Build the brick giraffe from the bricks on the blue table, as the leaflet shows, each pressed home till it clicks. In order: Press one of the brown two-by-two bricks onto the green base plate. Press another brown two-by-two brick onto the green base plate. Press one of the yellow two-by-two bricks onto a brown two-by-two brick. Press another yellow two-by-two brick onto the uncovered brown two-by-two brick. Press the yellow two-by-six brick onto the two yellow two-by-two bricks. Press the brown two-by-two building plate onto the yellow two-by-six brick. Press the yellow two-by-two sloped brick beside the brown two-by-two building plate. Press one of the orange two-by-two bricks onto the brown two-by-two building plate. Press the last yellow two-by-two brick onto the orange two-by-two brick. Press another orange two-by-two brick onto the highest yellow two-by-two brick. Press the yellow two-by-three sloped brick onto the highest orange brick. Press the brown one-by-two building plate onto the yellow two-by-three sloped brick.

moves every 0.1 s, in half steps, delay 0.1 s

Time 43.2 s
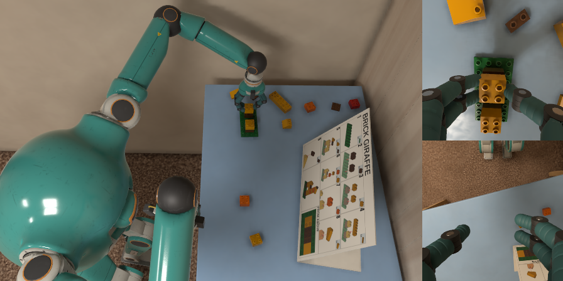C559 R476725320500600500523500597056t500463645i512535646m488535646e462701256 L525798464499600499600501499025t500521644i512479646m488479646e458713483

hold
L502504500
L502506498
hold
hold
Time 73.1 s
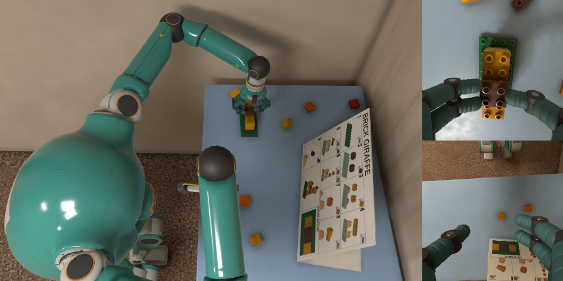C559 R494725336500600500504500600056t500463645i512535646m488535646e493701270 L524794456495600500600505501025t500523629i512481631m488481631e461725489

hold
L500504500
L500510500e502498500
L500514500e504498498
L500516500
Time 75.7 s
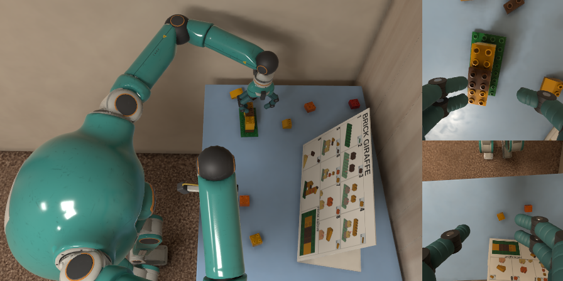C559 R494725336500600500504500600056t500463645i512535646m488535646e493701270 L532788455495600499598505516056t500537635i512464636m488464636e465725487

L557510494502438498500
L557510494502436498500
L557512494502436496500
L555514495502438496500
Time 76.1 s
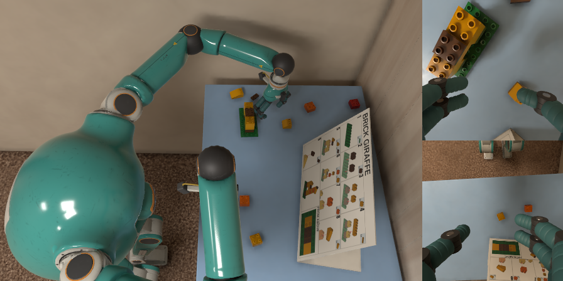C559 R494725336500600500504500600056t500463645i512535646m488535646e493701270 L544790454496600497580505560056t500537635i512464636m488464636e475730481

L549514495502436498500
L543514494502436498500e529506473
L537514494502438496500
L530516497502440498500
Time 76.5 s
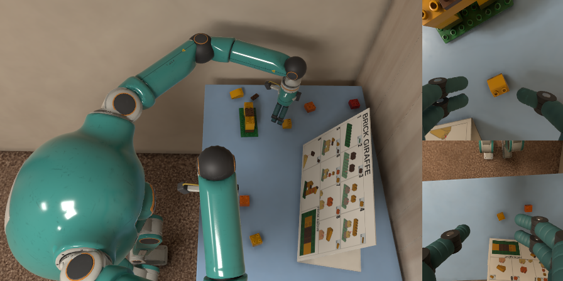C559 R494725336500600500504500600056t500463645i512535646m488535646e493701270 L555793453498600497543503590056t500537635i512464636m488464636e483733474

L522518498502450498500
L514518497502464498500
L506512499500480500500
L502504500500494500500
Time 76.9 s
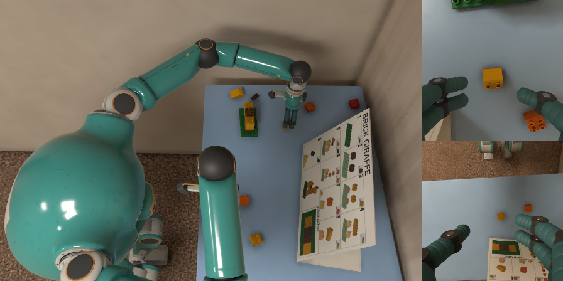C559 R494725336500600500504500600056t500463645i512535646m488535646e493701270 L559797452500600498511502599056t500537635i512464636m488464636e486735470

hold
L500500500
L500504500500498500500t500498498i500504495m500505495
L504524500500486500500t500494495i500505495
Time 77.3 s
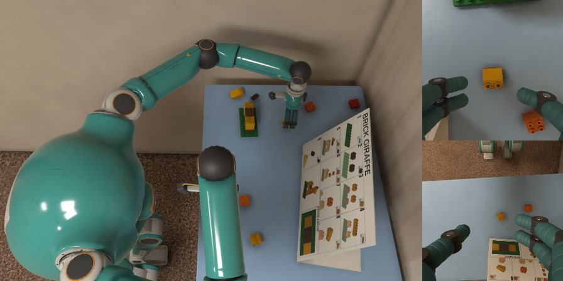C559 R494725336500600500504500600056t500463645i512535646m488535646e493701270 L559797452500600498510502600056t500537635i512464636m488464636e486735470

L508544501500476500500t500495495i500504495m500505496
L506554501500484500500i500504498m500504499
L502552500i500504499m500505499
L498540500t500499500i500505500m500505500
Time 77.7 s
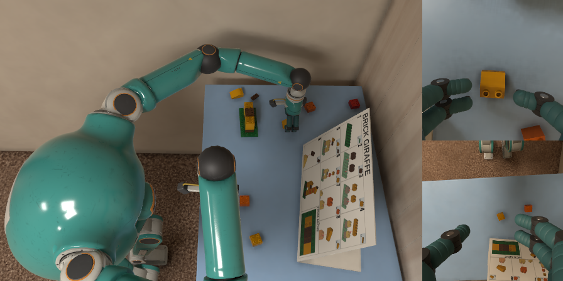C559 R494725336500600500504500600056t500463645i512535646m488535646e493701270 L560807452499600498498502600044t500532629i512470631m488471631e488739468

L500526500t500498500i500505500m500505500
L500514500t500494500i500505500m500505500
Lt500494500i500505500m500505500
Li500505500m500505500
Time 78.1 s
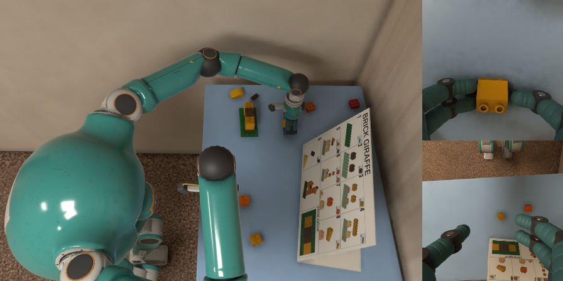C559 R494725336500600500504500600056t500463645i512535646m488535646e493701270 L560812452500600498498502600035t500528629i512476630m488477631e488742468

Lt500497500i500505500m500505500
L500500500500498500500t500502500i500505500m500505500
Lt500498499i500502499m500503499
Lt500490495i500507496m500507496
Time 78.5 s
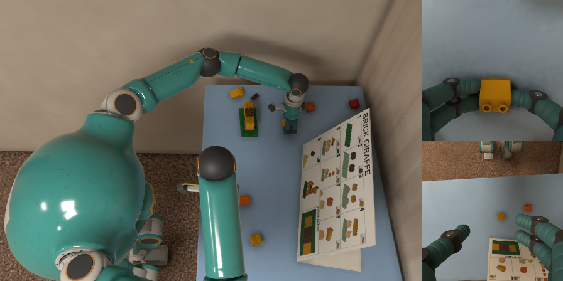C559 R494725336500600500504500600056t500463645i512535646m488535646e493701270 L560812452500600498497502600029t500527630i512480631m488481631e488742468

Lt500482491i500512493m500512493
Lt500482490i500513493m500513492
Lt500481491i500515494m500515493
L500494500
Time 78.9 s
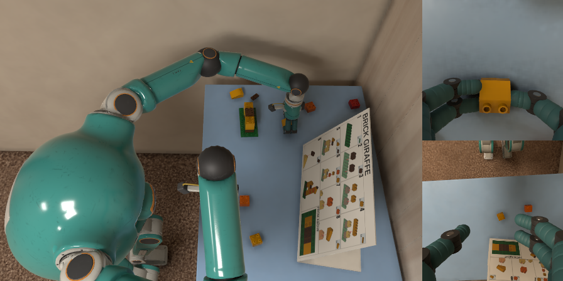C559 R494725336500600500504500600056t500463645i512535646m488535646e493701270 L560812452500600498497502600026t500524628i512481629m488481630e488742468

L496472500
L490446501500504500500t500481490i500515493m500516492
L478438502500516500500
L464444502500530500500
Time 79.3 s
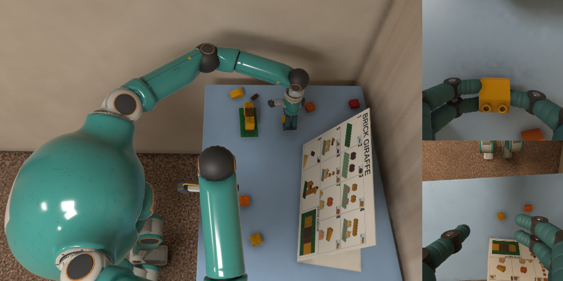C559 R494725336500600500504500600056t500463645i512535646m488535646e493701270 L559804452500600498500502600026t500524629i512481630m488481630e487739469

L451454503500548500500
L443462504498562502500
L437468506498570502500
L435474506500570502500
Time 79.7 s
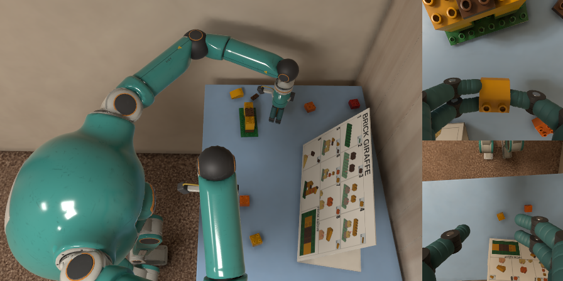C559 R494725336500600500504500600056t500463645i512535646m488535646e493701270 L548794453500600498539502592026t500524629i512481630m488481630e478732478

L433476505500572502500
L433478505498572502500
L435482506498570502500
L437486506500570502500
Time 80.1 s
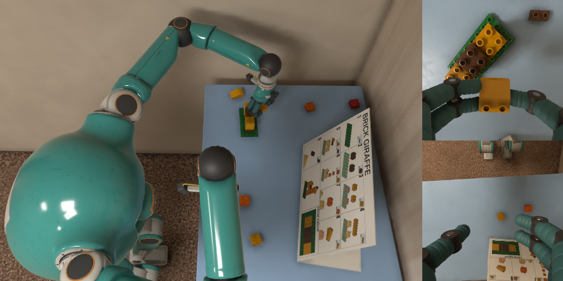C559 R494725336500600500504500600056t500463645i512535646m488535646e493701270 L533789454499600499581501559025t500524629i512481630m488481630e467726486

L447488505500570502500
L455494504500568502500
L464504502498556502500
L474510501498540502500
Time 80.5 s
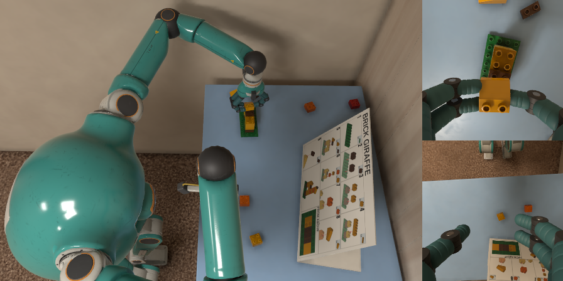C559 R494725336500600500504500600056t500463645i512535646m488535646e493701270 L522787455498600500599502512025t500524629i512481630m488481630e458721490

L486508501500520500500
L496502502500506500500
hold
L502500500
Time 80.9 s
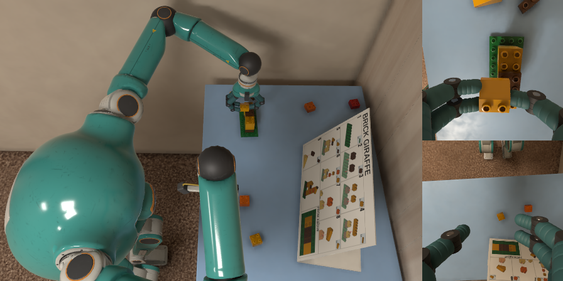C559 R494725336500600500504500600056t500463645i512535646m488535646e493701270 L519788455498600500600502498025t500524629i512481630m488481630e455720491

hold
hold
L511498511
L520496524498498500500
L521500526
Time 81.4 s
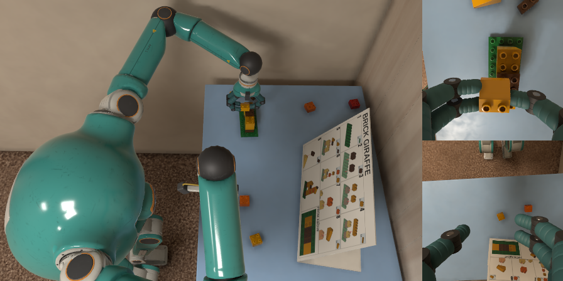C559 R494725336500600500504500600056t500463645i512535646m488535646e493701270 L520788456498600500600502498025t500524629i512481630m488481630e455720490

L518504522498498498500
L511504513
hold
hold
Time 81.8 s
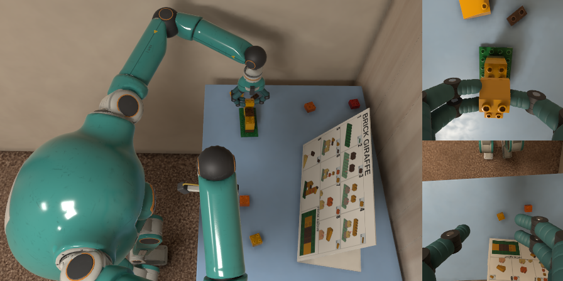C559 R494725336500600500504500600056t500463645i512535646m488535646e493701270 L524789461499600498600501499025t500524629i512481630m488481630e456721490

hold
L501510508
L500520516502500498500
L499522512
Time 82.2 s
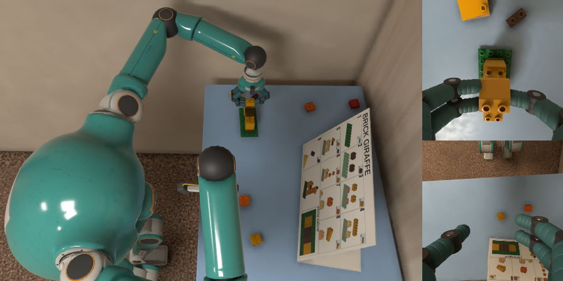C559 R494725336500600500504500600056t500463645i512535646m488535646e493701270 L524790462499600499600501499025t500524629i512481630m488481630e456721490

L500516502
L500510498
L500504500
hold
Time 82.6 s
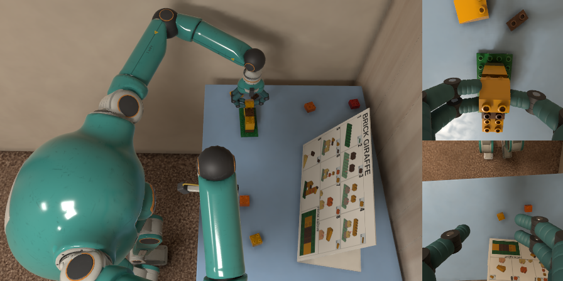C559 R494725336500600500504500600056t500463645i512535646m488535646e493701270 L524793463500600499600500499025t500524629i512481630m488481630e456722491

hold
L500504500
L500508500
L500510500e502496498
L500510500
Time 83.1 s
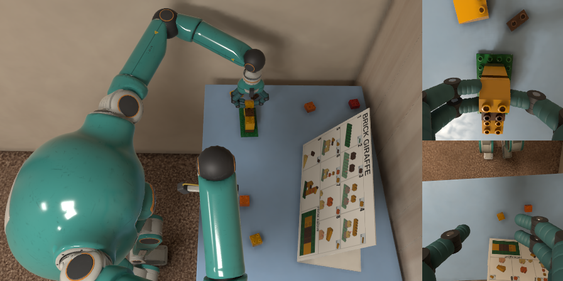C559 R494725336500600500504500600056t500463645i512535646m488535646e493701270 L524794463500600499600500499025t500524629i512481630m488481630e456722491

L500510498
L500514500
L500520500
L500522500
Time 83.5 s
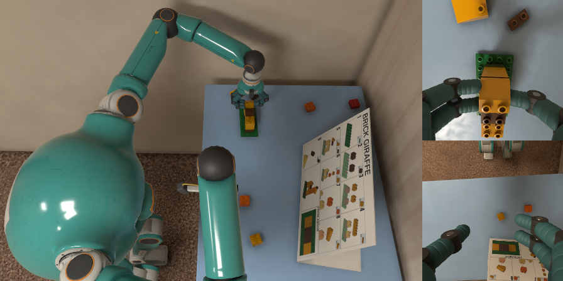C559 R493725336500600500504500600056t500463645i512535646m488535646e493701270 L524795463500600499600500500026t500524629i512481630m488481630e456721490

L500518500
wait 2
L500512500t500490496i500509497m500509497
L498508500t500500501i500501500m500501500
L500504500t500502500i500499500m500499500
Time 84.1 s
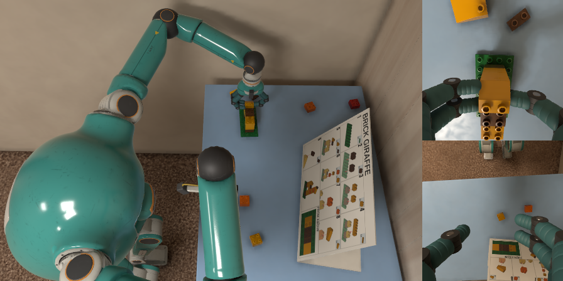C559 R493725336500600500504500600056t500463645i512535646m488535646e493701270 L524796463500600499600500500026t500524629i512481630m488481630e456722490

L500502500t500503500i500497500m500497500
Lt500503500i500497500m500496500
Lt500507501i500491500m500491500
Lt500507500i500491500m500491500
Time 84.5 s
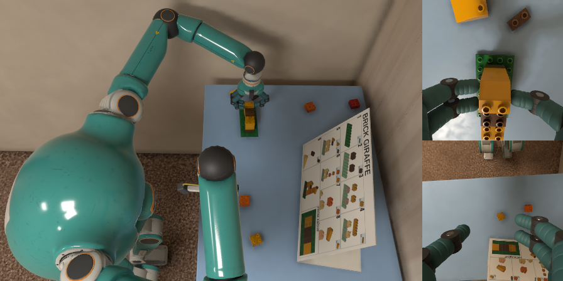C559 R494725336500600500504500600056t500463645i512535646m488535646e493701270 L524796463500600499600500499033t500528629i512477630m488477630e456722490

Lt500503500
L500496498t500503502i500493503m500493503
L500474496t500504505i500494506m500494506
L499452486m500495505
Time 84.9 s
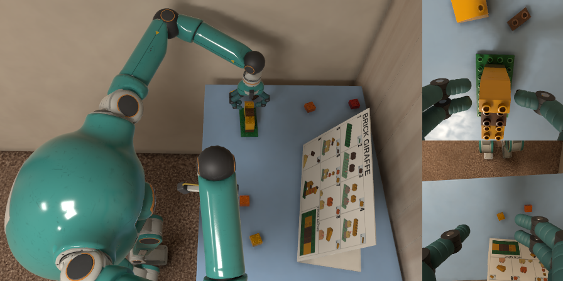C559 R494725336500600500504500600056t500463645i512535646m488535646e493701270 L524795463500600499600500499049t500534630i512468632m488468632e456722490

L497460449
L493480413
L493496395
L493502391
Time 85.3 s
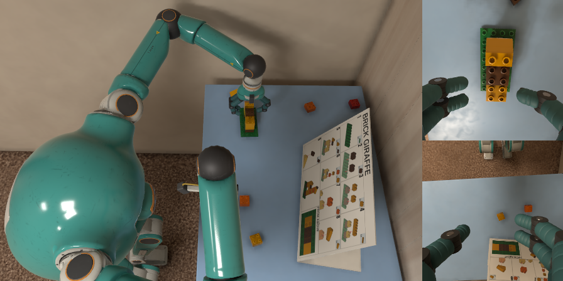C559 R493725336500600500504500600056t500463645i512535646m488535646e493701270 L523788449500600499600500499055t500536634i512464636m488464636e459721489

L491506393t500501501e555526473
L491506393e560524466
L493506393e562526460
L493508393500500502500e567528451
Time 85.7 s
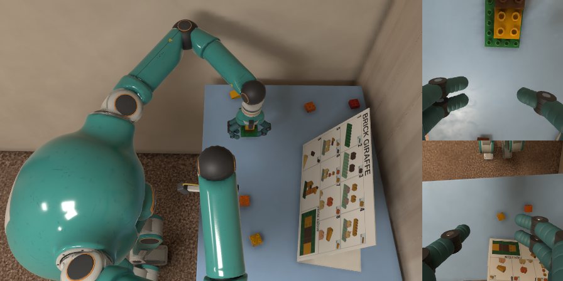C559 R494724336500600500504500600056t500463645i512535646m488535646e493701270 L521789426500600500600500500056t500537635i512464636m488464636e471727484

L491512393
L491508393500502500500
L491510393
L491512393
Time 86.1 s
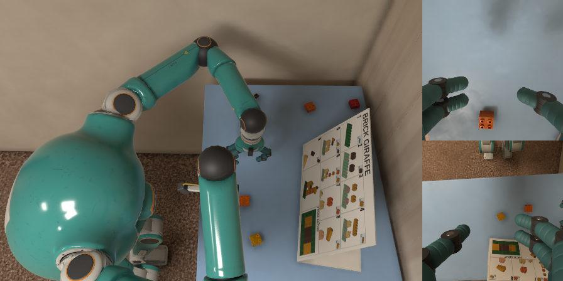C559 R494725336500600500504500600056t500463645i512535646m488535646e493701270 L519791402499600500600501499056t500537635i512464636m488464636e485734471

L494514399
L493516409500500502500
L495520429
L495522449e520510458
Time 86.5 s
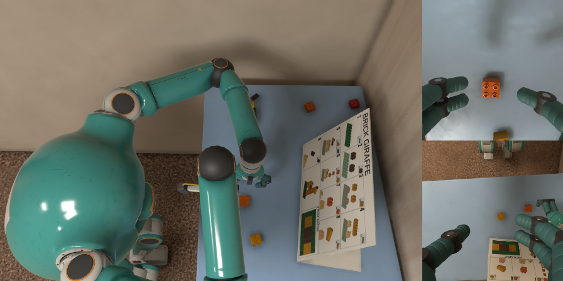C559 R494725336500600500504500600056t500463645i512535646m488535646e493701270 L518795381498600500600502499056t500537635i512464636m488464636e497739454

L498514476
L501504492
L500502500
hold
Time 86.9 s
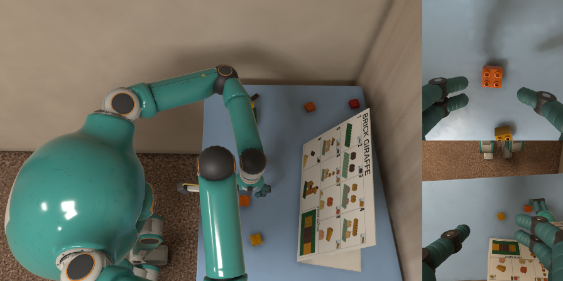C559 R494725336500600500504500600056t500463645i512535646m488535646e493701270 L517797376498600500600502499056t500537635i512464636m488464636e500741448

hold
hold
L498522502t500495494i500505494m500505494
L498544502
L498550502i500504496m500505496
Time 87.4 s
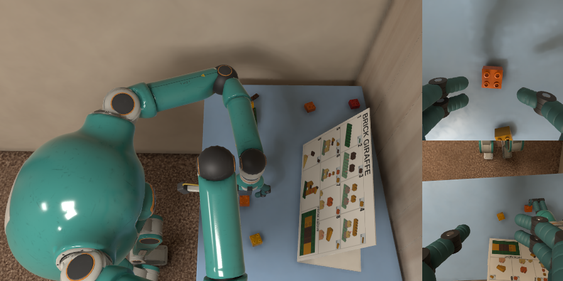C559 R494725336500600500504500600056t500463645i512535646m488535646e493701270 L517799376498600500600502499053t500536634i512466635m488465635e500742449

L500544500i500504499m500504499
L500534500t500499500i500505500m500505500
L500524500t500498500i500505500m500505500
L500512500t500497500i500505500m500505500
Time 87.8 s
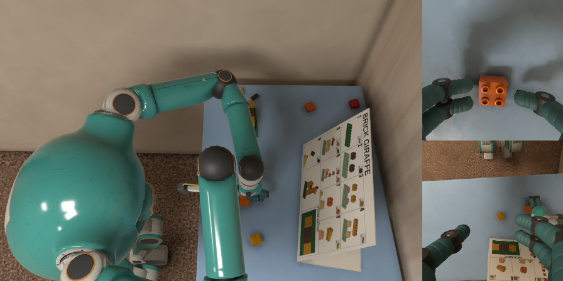C559 R494725336500600500504500600056t500463645i512535646m488535646e493701270 L517809376498600500600502499044t500532629i512472631m488472631e499747449

Lt500496500i500505500m500505500
Lt500494500i500505500m500505500
L500500500i500505500m500505500
Lt500496500i500505500m500505500
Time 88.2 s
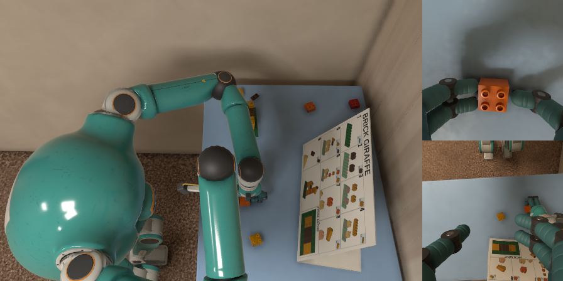C559 R494725336500600500504500600056t500463645i512535646m488535646e493701270 L517810376498600500600502499033t500528629i512478631m488477631e499748449

Lt500501500i500505500m500505500
Lt500495498i500505498m500505498
Lt500487494i500510495m500509495
Lt500480490i500513492m500513492
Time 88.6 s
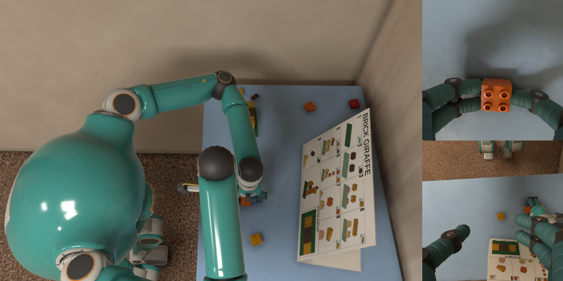C559 R494725336500600500504500600056t500463645i512535646m488535646e493701270 L517810376498600500600502499027t500526629i512482631m488481631e499748449

hold
R502504500 L500496500t500480490i500516493m500515493
R512524503500496500500e495498489 L501474506
R521548506500490500500e492496483 L502450516
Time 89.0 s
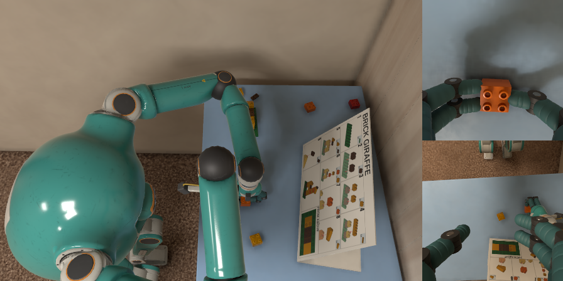C559 R494726336500600500503500600056t500463645i512535646m488535646e493701270 L517809376498600500600502499025t500524629i512482630m488482630e499748449

R533568507500488500500e490496481 L506442543i500516492
R541584510500488500500e492498483 L507444571
R543590510500488500500e499510490 L509454587
R543590510500488498500e510530497 L512460596500498500500
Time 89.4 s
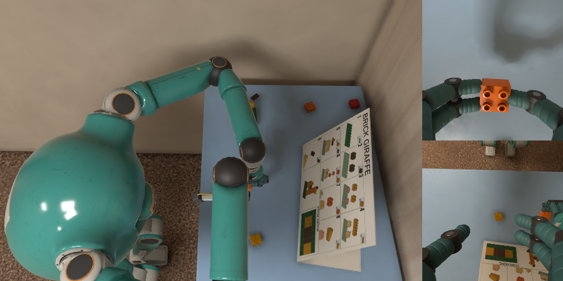C559 R502742338499600500495500600056t500463645i512535646m488535646e491701266 L518797388498600500600502499025t500524629i512482631m488481630e496740457

R543592508500488498500e520550504 L512472600
R545592511500488500500e521550506 L514474602
R545594511500490500500 L512480602502498502500
R543594510500490498500 L512480602
